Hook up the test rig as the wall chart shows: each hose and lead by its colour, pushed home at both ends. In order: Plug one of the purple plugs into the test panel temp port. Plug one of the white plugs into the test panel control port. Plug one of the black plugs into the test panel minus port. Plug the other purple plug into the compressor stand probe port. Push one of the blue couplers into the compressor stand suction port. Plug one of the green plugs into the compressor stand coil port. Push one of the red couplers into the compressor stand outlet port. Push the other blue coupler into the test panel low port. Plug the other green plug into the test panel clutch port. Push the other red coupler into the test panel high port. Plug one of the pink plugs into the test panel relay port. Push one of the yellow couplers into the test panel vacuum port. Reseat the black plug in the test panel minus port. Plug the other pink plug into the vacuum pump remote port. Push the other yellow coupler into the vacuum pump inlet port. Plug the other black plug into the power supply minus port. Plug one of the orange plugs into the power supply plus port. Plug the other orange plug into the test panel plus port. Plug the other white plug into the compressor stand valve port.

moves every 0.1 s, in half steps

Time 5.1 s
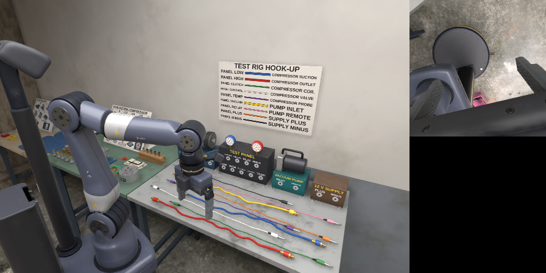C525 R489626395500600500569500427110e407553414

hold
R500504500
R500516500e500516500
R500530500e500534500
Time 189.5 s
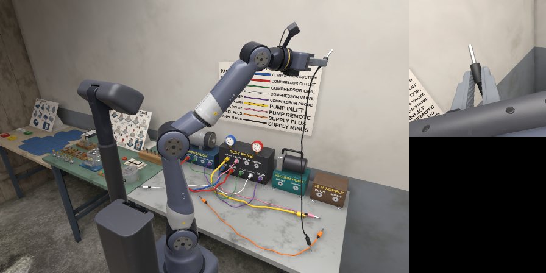C525 R590531444595514527528500404013e473580419

hold
R500500500
hold
hold
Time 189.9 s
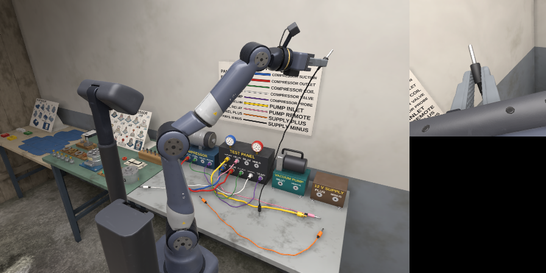C525 R590531444595514527528500404013e473580419

hold
hold
hold
hold
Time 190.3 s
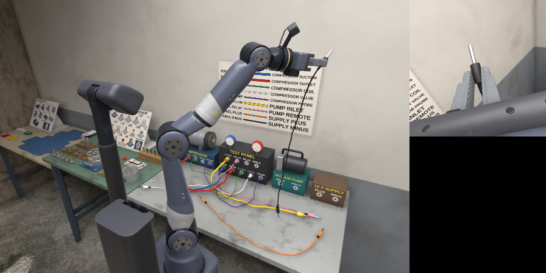C525 R590531444595514527528500404013e473580419

hold
hold
hold
hold
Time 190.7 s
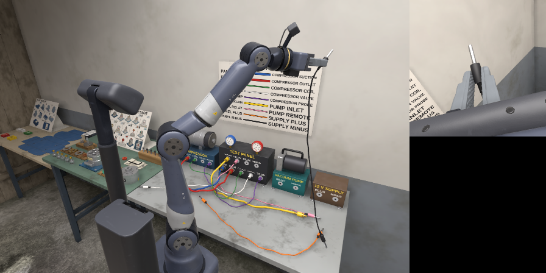C525 R590531444595514527528500404013e473580419

hold
hold
hold
hold
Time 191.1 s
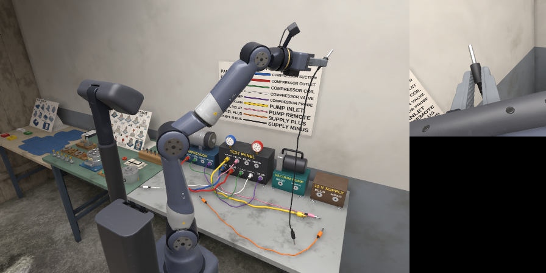C525 R590531444595514527528500404013e473580419

hold
hold
hold
hold
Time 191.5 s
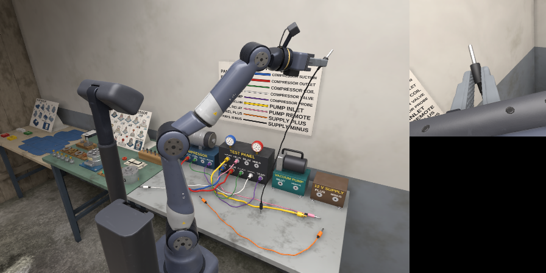C525 R590531444595514527528500404013e473580419

hold
hold
hold
hold
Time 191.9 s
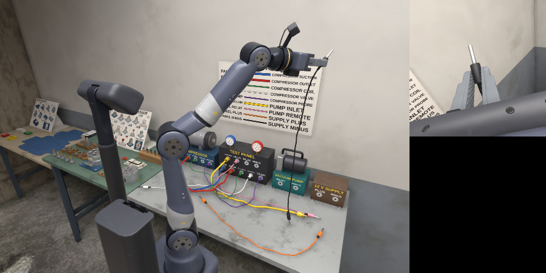C525 R590531444595514527528500404013e473580419

hold
hold
hold
hold
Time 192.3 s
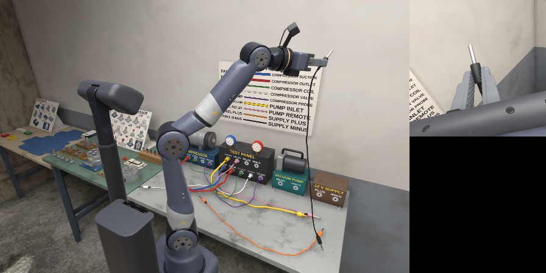C525 R590531444595514527528500404013e473580419

hold
hold
hold
hold
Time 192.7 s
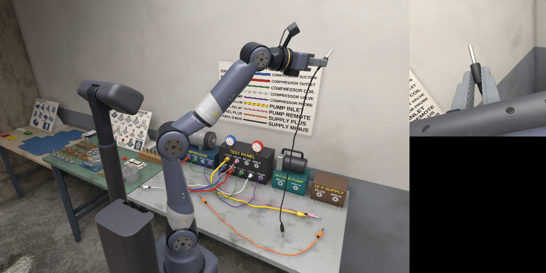C525 R590531444595514527528500404013e473580419

hold
hold
hold
hold
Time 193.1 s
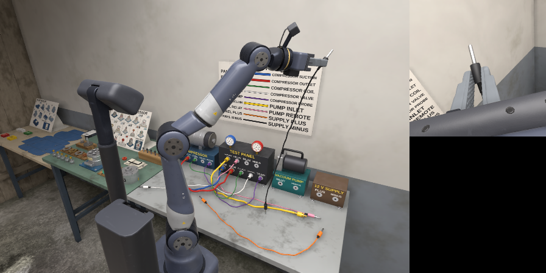C525 R590531444595514527528500404013e473580419

hold
hold
hold
R498502501
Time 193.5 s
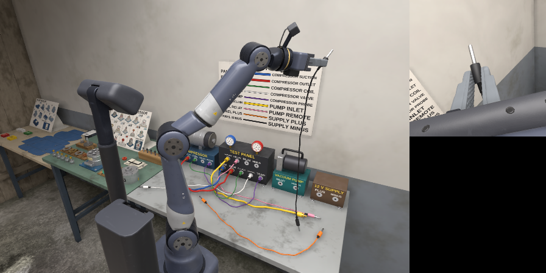C525 R590531444595514527528500404013e473580419

R486512511500498500500
R467524523499496503500
R448540538499492506500
R436554548498490508500
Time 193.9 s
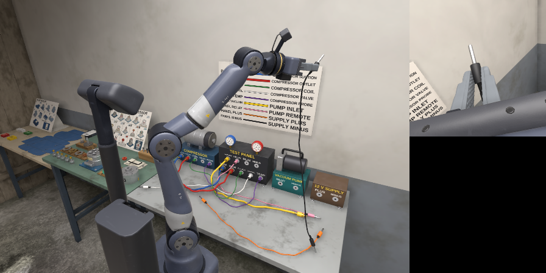C525 R586534448594515529530500404013e465581417

R429562553497488509500
R429566553494486513500
R433572551494486516500
R437574550493486519500
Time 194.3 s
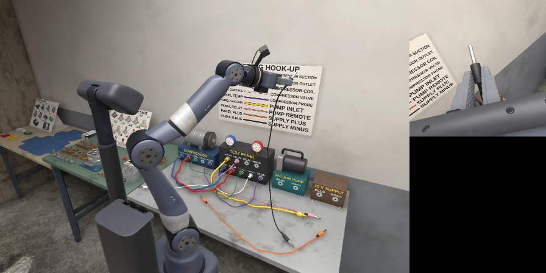C525 R571548459590523537538500407013e452583410

R438574547492484517500
R439578546493484514500
R443580544493486514500
R444582543492486517500
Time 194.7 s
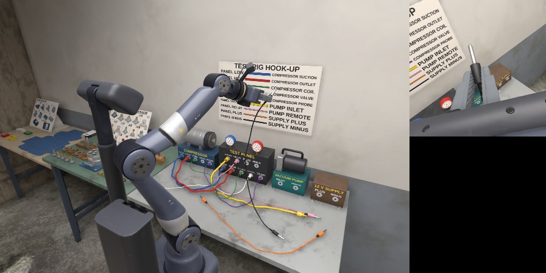C525 R556567471582536545549500413013e448586400

R446584542491484515500
R446584542493484514500
R445584545491484515500
R447584544490484514500
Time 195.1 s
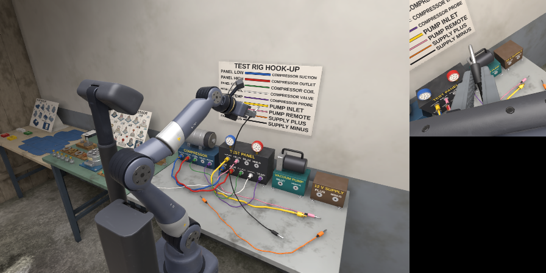C525 R544585480572547551558500419013e449588392

R447586544490484514500
R449584542490484514500
R450588544488484515500
R454590544488484515500
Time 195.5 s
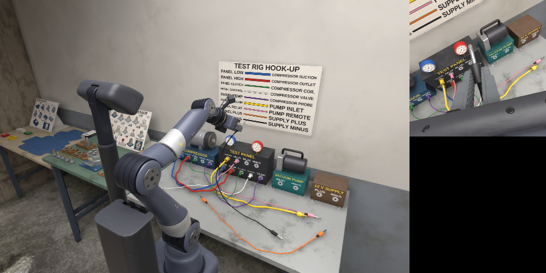C525 R532604490560558555567500426013e454588387

R459590543487484513500
R462590544489484512500
R464590544489486512500
R472592544487486513500
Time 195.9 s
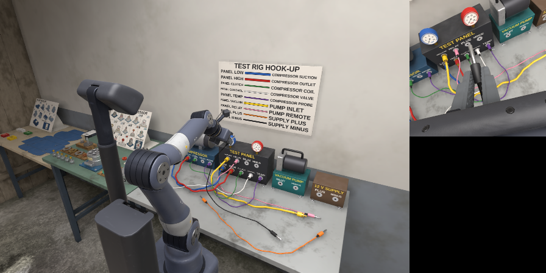C525 R523624500549568555575500434013e461586390

R488594541486486511500
R503596538486488511500
R519592537488490510500
R533590540488492510500
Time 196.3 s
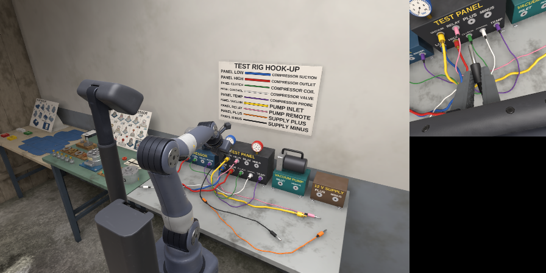C525 R523644509538577551581500441013e466582403

R543584541488492508500
R548578541490494506500
R555574538490496506500
R565572534492496505500
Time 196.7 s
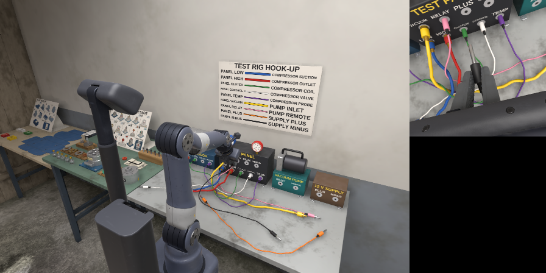C525 R534662517530584546583500445013e476580423

R573568529493496504500
R579560527495496503500
R580552536497498502500
R575544542
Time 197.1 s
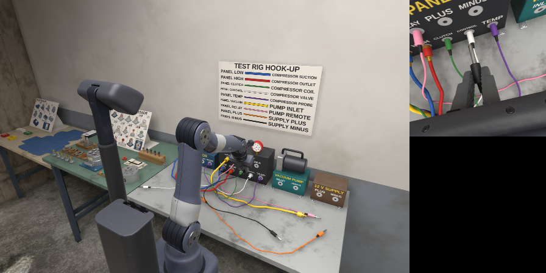C525 R550676524526587543585501447013e489584440

R557532540
R538518530
R518506517
R505500504
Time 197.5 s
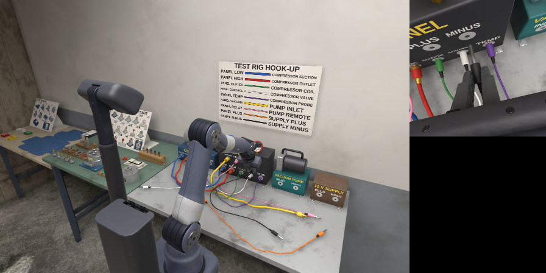C525 R559681531526587542585500447013e497588449

hold
hold
R500498500
R501498502
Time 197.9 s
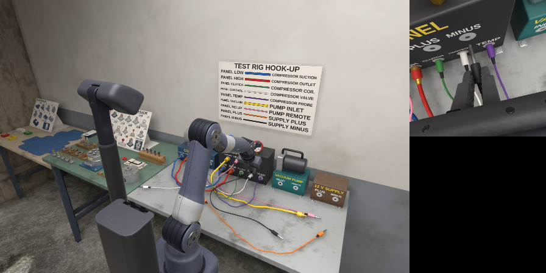C525 R560681531527586543585500447013e497588449

R503498505
R504498507
R504498507
R504498507
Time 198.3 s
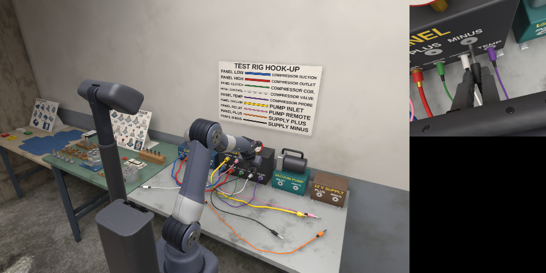C525 R560681533527586543585500447013e498589450

R504498507
R505498508
R505498508
R505498508
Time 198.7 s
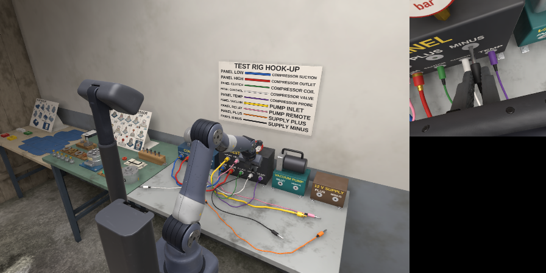C525 R562681535527587543585500447013e499590451

R505498508
R505498508500500500500
R505498508
R506498510
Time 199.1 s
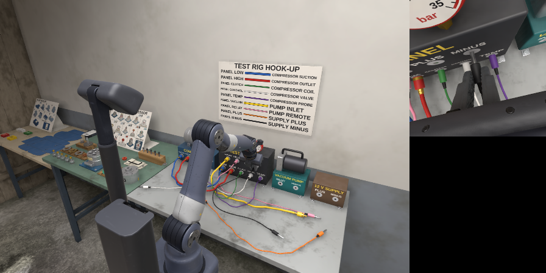C525 R563681536526587542584500446013e500591453

R506498510
R506498510
R506498510
R509498513
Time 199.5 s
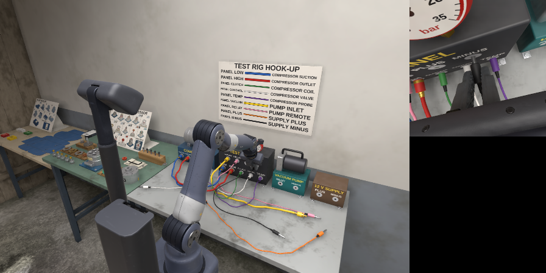C525 R564681538526587541584500446013e501592454

R510498515
R512498518
R514498522
R513498520
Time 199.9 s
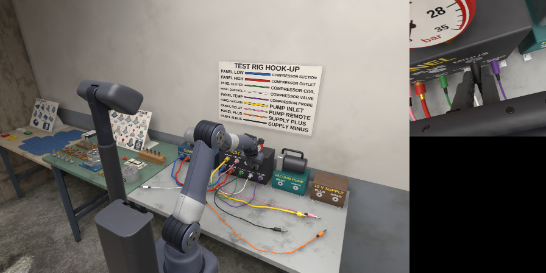C525 R564681539526587541584500447013e502592455

hold
R503498505
R500498500
R498498497
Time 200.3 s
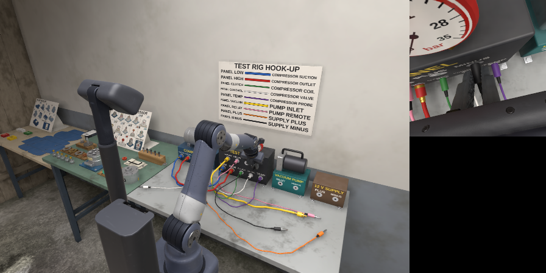C525 R565681540526587541584500446013e502593456

hold
hold
R498496497500500500516
hold
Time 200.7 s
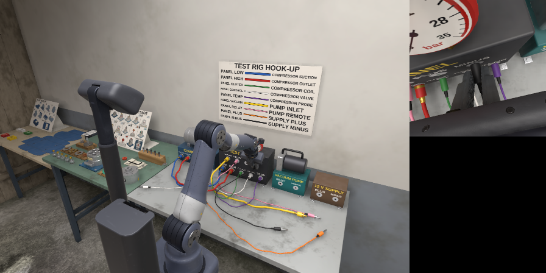C525 R565681540527587542584500446013e502592455

hold
hold
hold
hold
R498492494
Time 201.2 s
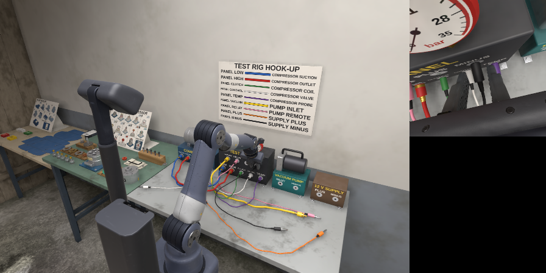C525 R565681540527587542584500446029e501592455

R495472484
R494452473500504500500
R499442462500518500500
R507446452500530500500
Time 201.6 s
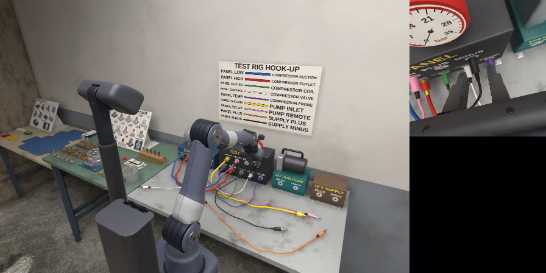C525 R564672535529587540581500442029e498589450

R515452445500536500500
R524462442500536500500
R530472440500536500500
R536482438500536500500
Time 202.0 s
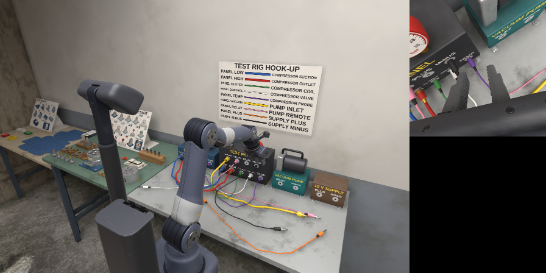C525 R569664523539587532563500422029e493585443

R539490439500536500500
R542496440500536500500
R544502439500536500500
R545508440500536500500
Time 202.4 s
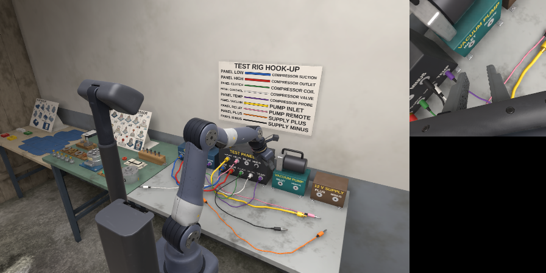C525 R576663511545587522543501410029e494585440

R547514444499536498500
R546518446499534498500
R546522446498536501500
R546524449500536500500
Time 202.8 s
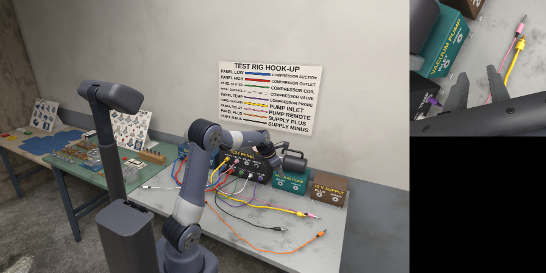C525 R588667498549587507514500401029e498586441

R547530451500536500500
R546532454500534500500
R545536455500534500500
R542540459499536498500
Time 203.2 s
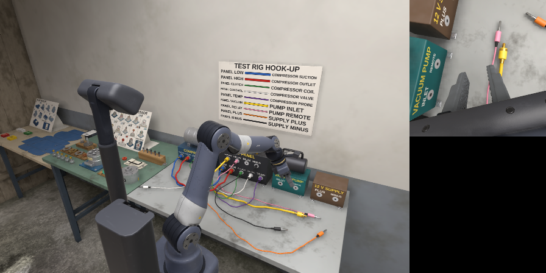C525 R597673489549587496491500400029e506590444

R542544461499536498500
R539548465500534500500
R538552466500536500500
R534552471500532500500
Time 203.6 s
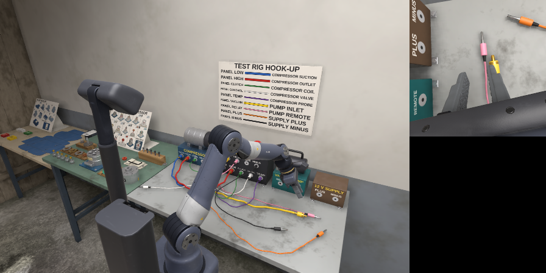C525 R607685480546587481461500408029e516596448

R523546480500522500500
R514532489500514500500
R507514496
R502502499
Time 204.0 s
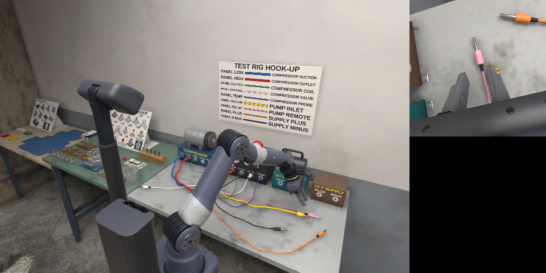C525 R610692477543587475450500413029e522601451

hold
hold
R507514493500500500494
R514530489
